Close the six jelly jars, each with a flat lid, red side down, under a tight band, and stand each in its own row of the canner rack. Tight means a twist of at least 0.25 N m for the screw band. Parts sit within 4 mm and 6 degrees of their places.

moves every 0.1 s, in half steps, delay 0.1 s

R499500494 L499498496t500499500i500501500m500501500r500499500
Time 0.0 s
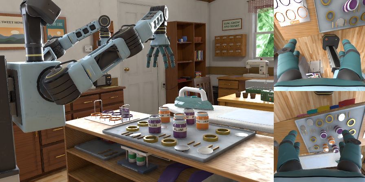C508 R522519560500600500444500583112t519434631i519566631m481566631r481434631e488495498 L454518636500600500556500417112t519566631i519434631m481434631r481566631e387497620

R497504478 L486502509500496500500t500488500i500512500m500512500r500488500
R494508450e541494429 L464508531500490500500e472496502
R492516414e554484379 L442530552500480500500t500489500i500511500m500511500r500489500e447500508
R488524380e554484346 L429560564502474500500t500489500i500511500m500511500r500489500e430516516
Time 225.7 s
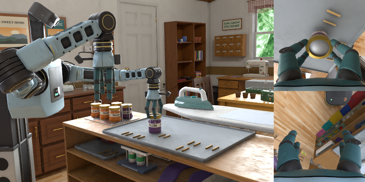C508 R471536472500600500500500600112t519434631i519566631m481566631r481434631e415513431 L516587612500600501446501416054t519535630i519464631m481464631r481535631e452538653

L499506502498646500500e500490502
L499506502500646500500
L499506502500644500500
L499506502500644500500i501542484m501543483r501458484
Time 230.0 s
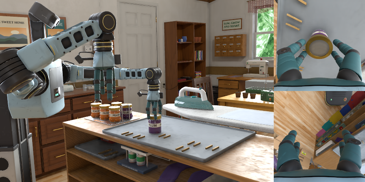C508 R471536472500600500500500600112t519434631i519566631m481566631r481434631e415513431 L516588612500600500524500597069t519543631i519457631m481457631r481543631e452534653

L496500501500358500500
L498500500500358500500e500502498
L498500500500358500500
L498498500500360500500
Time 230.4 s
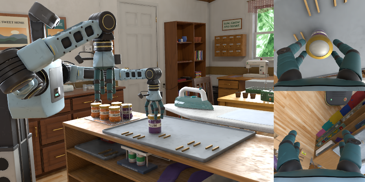C508 R471536472500600500500500600112t519434631i519566631m481566631r481434631e415513431 L516588612500600500446500584069t519543631i519457631m481457631r481543631e451536653

L498498500500362500500
L498498500500374498500
L498500500500392498500e500500500
L497500503500428498500
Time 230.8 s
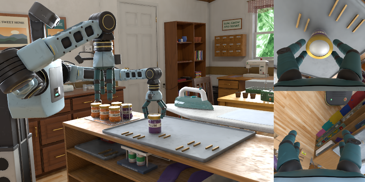C508 R471536472500600500500500600112t519434631i519566631m481566631r481434631e415513431 L516588612500600500403500523069t519543631i519457631m481457631r481543631e452536653

L497500503500462500500
hold
L498498500
hold
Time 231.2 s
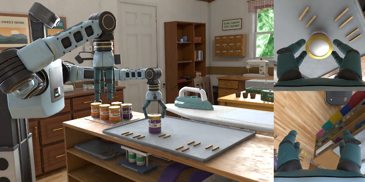C508 R471536472500600500500500600112t519434631i519566631m481566631r481434631e415513431 L516588612500600500400500499069t519543631i519457631m481457631r481543631e451536653

hold
L498496500t500495500i500506500m500506500r500495500
L498494500
Lr500495500
Lt500495500i500505500m500505500r500495500
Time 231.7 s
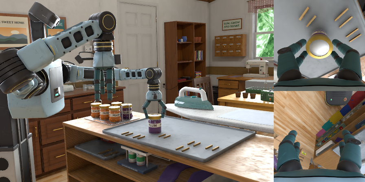C508 R471536472500600500500500600112t519434631i519566631m481566631r481434631e415513431 L516588612500600500400500499062t519539631i519460631m481460631r481540631e452536653

Lt500499500i500501500m500501500r500499500
Lt500489499i500517498m500517498r500483498
L498500500t500479495i500533492m500533492r500467492
L498504500500504498500t500470491i500545484m500544484r500456484
L498508500500526498500i500543484
L498514500500556500500t500473492i500543484
L498518500500586500500
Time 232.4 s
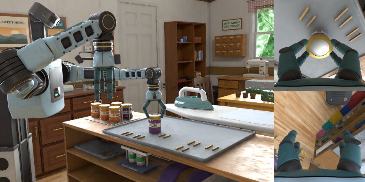C508 R471536472500600500500500600112t519434631i519566631m481566631r481434631e415513431 L516588612501600500400501503055t519535630i519463631m481464631r481536631e451536653

L500522500500606502500t499474493i500544484
L498524500500618502500
L498522500500622502500
L498522500500624502500e500498500
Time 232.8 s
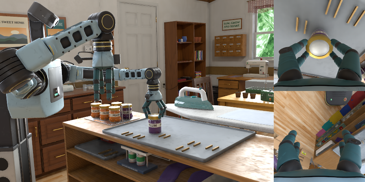C508 R470536472500600500500500600112t519434631i519566631m481566631r481434631e415513431 L516588612501600500415501553055t520535630i519464631m481465631r481535631e451536653

L498522500500624502500
L498522500500624502500
L498522500500624502500
L498522500502624501500
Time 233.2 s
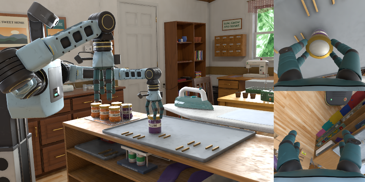C508 R471536472500600500500500600112t519434631i519566631m481566631r481434631e415513431 L517588612501600500470501595055t520535630i519464631m481465631r481536631e452535653

L498522500502622500500
L498522500502616500500
L498522500500608502500e498500500
L498522500502598501500
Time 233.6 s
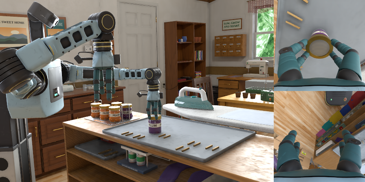C508 R471536472500600500500500600112t519434631i519566631m481566631r481434631e415513431 L517588612501600499537500593055t520535630i519464631m481465631r481536631e451535653

L499522502502592501500
L499522502502590500500
L499522502502590500500
L499522502502590500500
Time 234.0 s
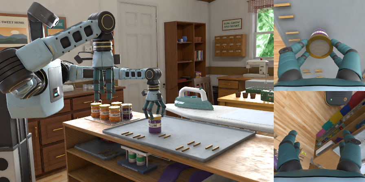C508 R471536472500600500500500600112t519434631i519566631m481566631r481434631e415513431 L517588612501600499580500560055t520535630i519464631m481465631r481536631e452534653

L497522503502586500500
L501502504500500500500
hold
hold
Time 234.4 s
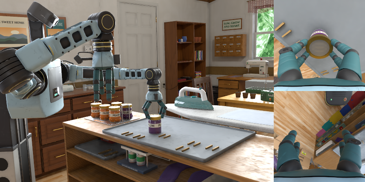C508 R471536472500600500500500600112t519434631i519566631m481566631r481434631e415513431 L516588611500600499597500524055t520535630i519464631m481465631r481536631e452535653

hold
hold
L497498503
L497470503500496500500
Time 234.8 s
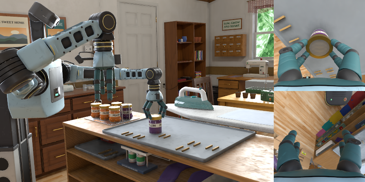C508 R471536472500600500500500600112t519434631i519566631m481566631r481434631e415513431 L517588612500600499592500538055t520535630i519464631m481465631r481536631e452535653

L495434505500492500500
L489390515500482498500e496452511
L478364528500474500500
L458366557500468500500
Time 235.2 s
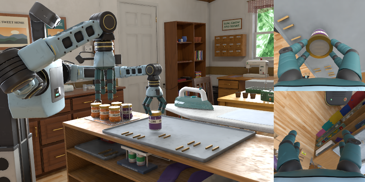C508 R471536472500600500500500600112t519434631i519566631m481566631r481434631e415513431 L517580613500600499591500542055t520535630i519464631m481465631r481536631e451532654

L442384585500466500500
L428414613500464500500
L417442628500464502500
L411466636500464502500
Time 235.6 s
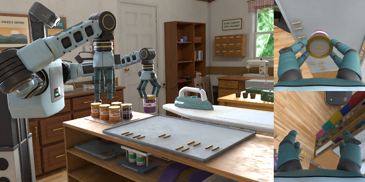C508 R471536472500600500500500600112t519434631i519566631m481566631r481434631e415513431 L509561624502600499581499558055t520535630i519464631m481465631r481536631e444525663

L409480638500464502500
L409490638500466502500
L409494638500464502500
L409496638500464502500
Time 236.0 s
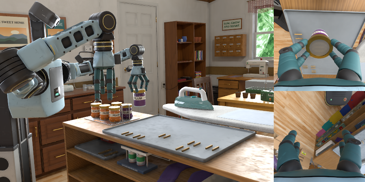C508 R471536473500600500500500600112t519434631i519566631m481566631r481434631e415513431 L495557647502600499568500573055t520535630i519464631m481465631r481536631e427525675

L407496639500464502500
L407496639502464501500
L407496639502464501500
L407496639502464501500
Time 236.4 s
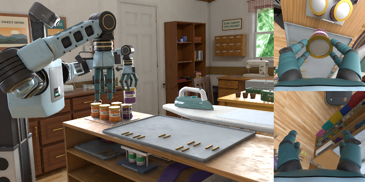C508 R471536473500600500500500600112t519434631i519566631m481566631r481434631e415513431 L481557670501600499552500585055t520535630i519464631m481465631r481536631e408525681

L409496638500466502500
L409496638500464502500e433504501
L409496638500464502500e446506498
L407498639502464501500
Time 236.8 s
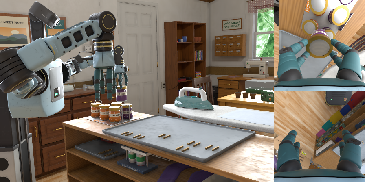C508 R471536473500600500500500600112t519434631i519566631m481566631r481434631e415513431 L467557693501600499534501594055t520535630i519464631m481465631r481536631e394524682

L407498637502464501500
L407498637502464501500
L408496634502464501500
L417496620502468501500
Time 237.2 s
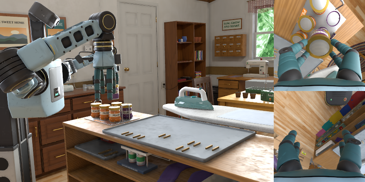C508 R471536473500600500500500600112t519434631i519566631m481566631r481434631e415513431 L452557716501600499514501599055t520535630i519464631m481465631r481536631e387525682

L431496600502474501500
L455496564
L476496530502492501500
hold
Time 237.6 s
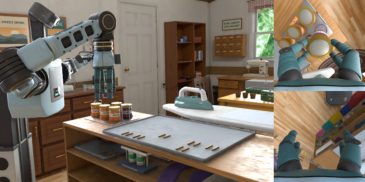C508 R471536473500600500500500600112t519434631i519566631m481566631r481434631e415513431 L441557734501600499499501600055t520535630i519464631m481465631r481536631e389524682

L496494499
hold
L498496499502500500500
L498496499
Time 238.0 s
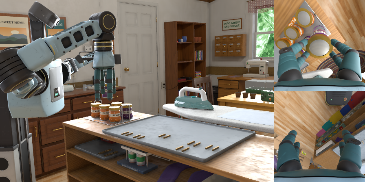C508 R471536473500600500500500600112t519434631i519566631m481566631r481434631e415513431 L440557735500600500497500600055t520535630i519464631m481465631r481536631e390524682

hold
hold
L501522494
L503552493
L501584494
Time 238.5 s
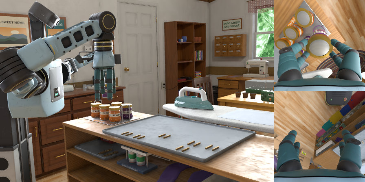C508 R471536473500600500500500600112t519434631i519566631m481566631r481434631e415513431 L440558735500600500497500600055t520535630i519464631m481465631r481536631e389524682

L499600496
L497600497
L497588497e490512500
L497564497
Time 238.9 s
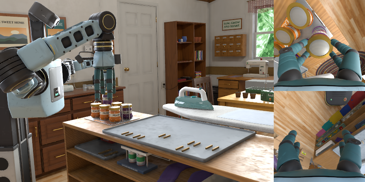C508 R471536473500600500500500600112t519434631i519566631m481566631r481434631e415513431 L441574735500600500498500600055t520535630i519464631m481465631r481536631e386525682

L497544497
L497532497
L498528499
L498528499
